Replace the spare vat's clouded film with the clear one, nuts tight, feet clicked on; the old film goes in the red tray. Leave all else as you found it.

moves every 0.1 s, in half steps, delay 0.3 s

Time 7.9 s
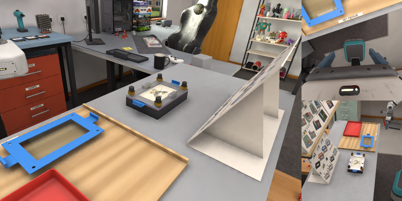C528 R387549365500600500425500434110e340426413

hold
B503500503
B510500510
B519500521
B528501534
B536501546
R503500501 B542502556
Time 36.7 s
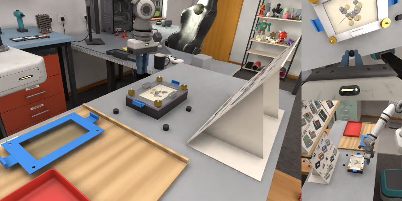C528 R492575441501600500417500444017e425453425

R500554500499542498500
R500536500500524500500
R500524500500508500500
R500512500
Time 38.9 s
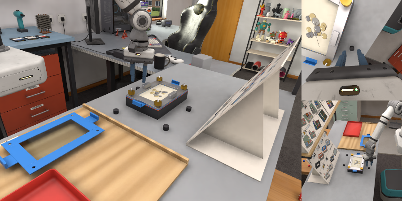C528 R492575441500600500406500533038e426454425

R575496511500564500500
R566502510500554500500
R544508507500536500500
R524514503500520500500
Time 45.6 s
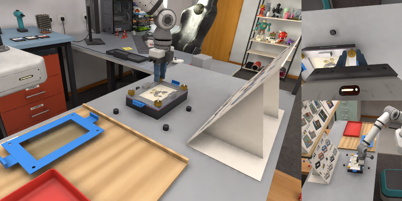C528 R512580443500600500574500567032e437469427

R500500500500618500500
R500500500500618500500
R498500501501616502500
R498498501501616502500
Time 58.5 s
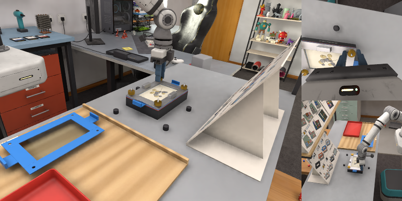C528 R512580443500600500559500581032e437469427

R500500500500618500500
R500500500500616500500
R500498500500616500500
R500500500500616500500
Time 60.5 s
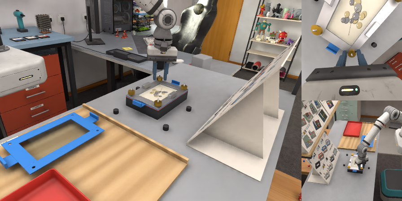C528 R512580443500600500400500497024e437469427

hold
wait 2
R500500500500452500500
R500500500500404500500
R500500500502384499500
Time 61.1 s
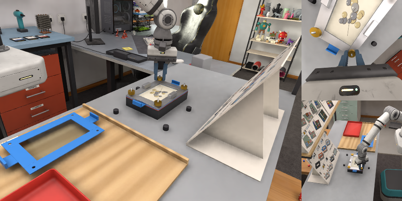C528 R512580443500600500400500497022e437469427

R500500500502384499500
R500500500500384500500
R500500500500384500500
R500500500500384500500
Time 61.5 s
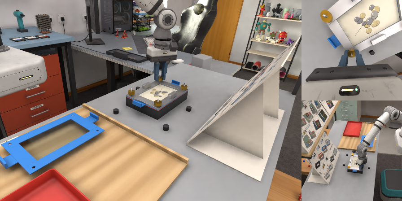C528 R512580443500600500422500437022e437469426

R498500501500382500500
R498500501500382500500
R500500500500382500500
R500500500500384500500
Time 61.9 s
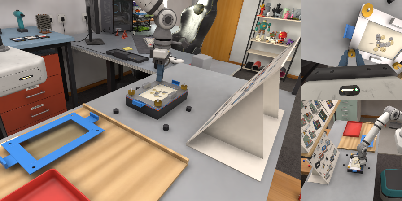C528 R512580443500600500496500400022e437469427

R500500500500384500500
R499500498500382500500
R499500498500382500500
R499500498500384500500
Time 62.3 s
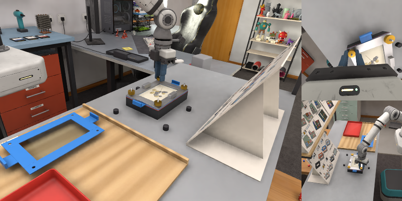C528 R512580443500600500573500432022e437469427

R499500498500384500500
R499500498500384500500
R499500498500382500500
R499500498500382500500
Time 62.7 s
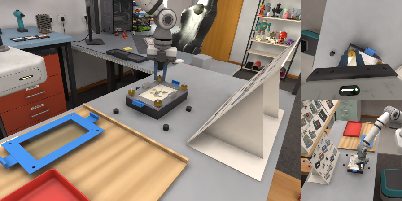C528 R512580443500600500599500511022e437469427

R500500500500382500500
R500500500500384500500
R500500500500392500500
R500498500500430500500
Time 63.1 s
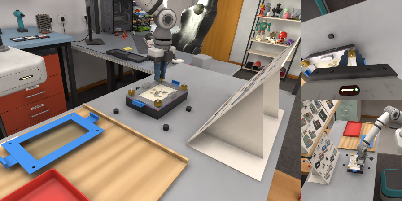C528 R512579443500600500557500582022e437469427

R500496500
R500494500
hold
hold
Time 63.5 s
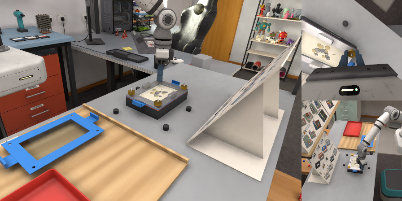C528 R512579443500600500497500600022e437468427

hold
R500490500500506500500
R500480500500516500500
R500472500500540500500
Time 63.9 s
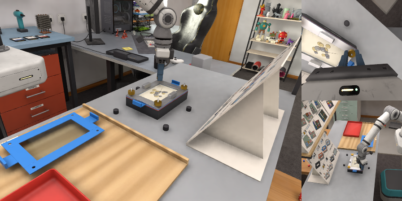C528 R512579443500600500498500600022e437468427

R498468501500562500500
R491470505500578500500
R480476511500586500500
R468488517500598500500
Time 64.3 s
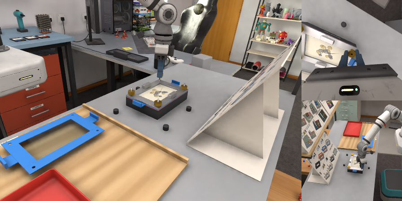C528 R512573443500600500532500595022e435466426

R457496523500606500500
R451500523501612502500
R452502522501614502500
R466516518500614500500
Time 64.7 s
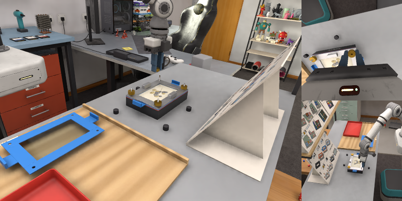C528 R506571447500600500581500558022e431460427

R478530511498614501500
R491544505501614502500
R496552501501614502500
R500552500500610500500
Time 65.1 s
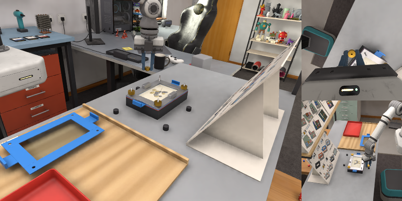C528 R498574450500600500598500479022e428458430

R500548500499602498500
R500538500500582500500
R500528500500558500500
R500524500500530500500
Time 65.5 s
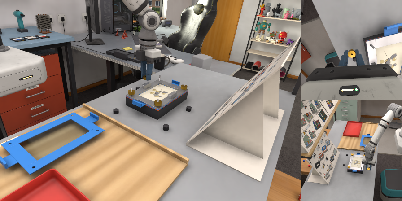C528 R498585451500600500553500415022e432463431

R500520500500510500500
R500512500
hold
hold
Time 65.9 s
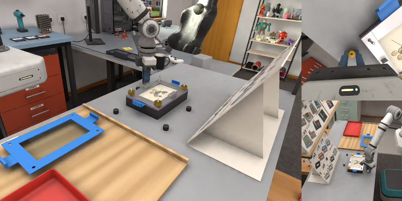C528 R498590451500600500528500404022e434467432

R500500500500500500516
hold
hold
hold
hold
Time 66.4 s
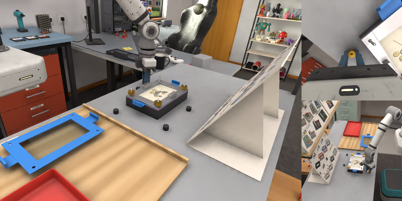C528 R498591451500600500528500404026e435467432

hold
R498496501500504500500
R498482501500522500500
R500464500500546500500
R500442500500572500500
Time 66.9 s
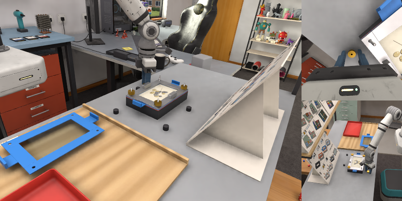C528 R498591451500600500528500404038e435467432

R502428499500592500500
R509428495500602500500
R517440488500606500500
R536460475500608500500
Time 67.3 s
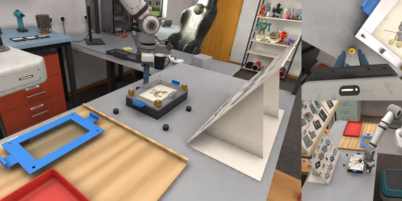C528 R498582451500600500488500401038e430461430

R552480466500608500500
R564494458500608500500
R568500457500606500500
R569500454500606500500
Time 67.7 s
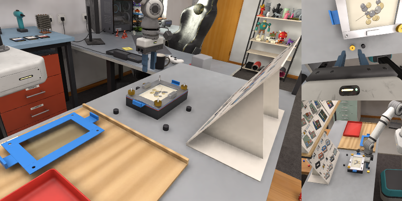C528 R505571446500600500416501446038e430460427

R569500454500608500500
R570500456500608500500
R568500457500604500500
R561500461499592498500
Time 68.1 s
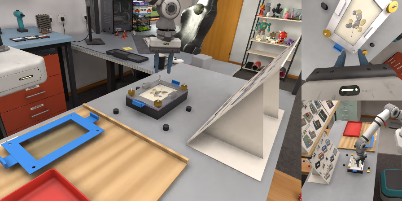C528 R520571436500600500402500521038e438469422

R550502467499578498500
R533508479500554500500
R519512487500530500500
R507510496
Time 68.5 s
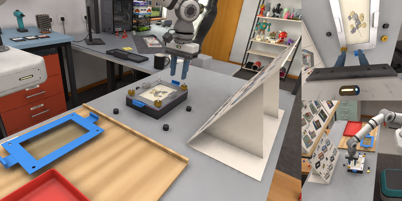C528 R531571429500600500433500574038e445481418

hold
R498500501500500500500
R500498500
hold
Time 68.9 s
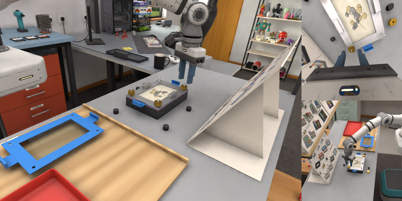C528 R535573426500600500449500586038e447485417

hold
hold
hold
R500518500
R499534498499502498500
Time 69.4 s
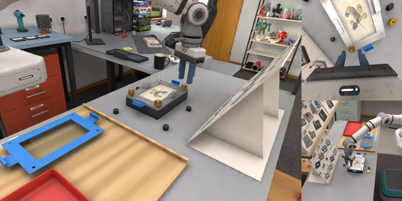C528 R535573426500600500449500586038e447485417

R499538498
R499530498
R498518501
hold
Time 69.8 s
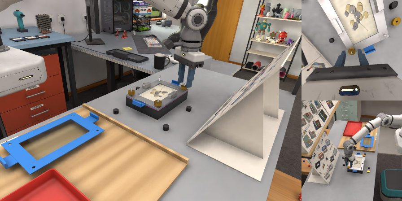C528 R535578426500600500450500586038e448487417

hold
R500498500500500500475
hold
hold
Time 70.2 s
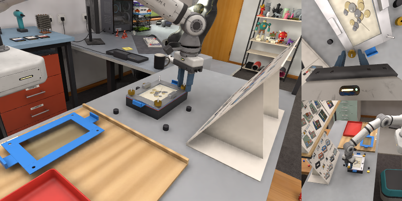C528 R535580426501600500450500586038e448488417

hold
hold
hold
hold
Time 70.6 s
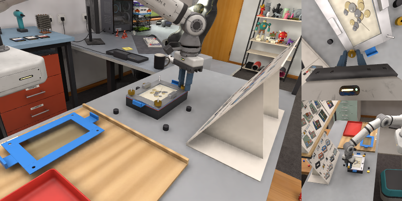C528 R535580426500600500450500586023e448488417

hold
R500498500500452500500
R500498500500404500500
R500498500500382500500
R500498500500380500500
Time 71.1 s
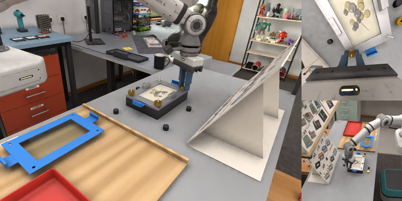C528 R535580426500600500439500579022e448488417

R500498500500380500500
R500498500500382500500
R500498500500382500500
R500498500500380500500
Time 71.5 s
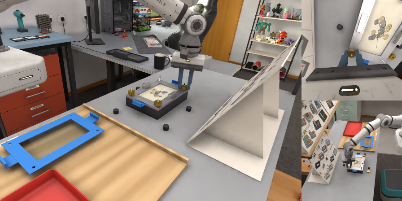C528 R535580426500600500400500505022e448488417

R500498500500380500500
R498498501500382500500
R498498501500382500500
R498498501500382500500
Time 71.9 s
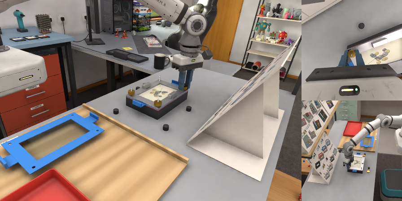C528 R535580426500600500432500427022e448489417

R497498499500380500500
R497498499500380500500
R497498499500382500500
R497498499500382500500
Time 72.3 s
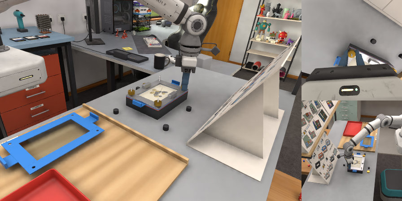C528 R535580426500600500512500401022e448489417

R499498498502382499500
R499498498502380499500
R499498498500380500500
R499498498500382500500
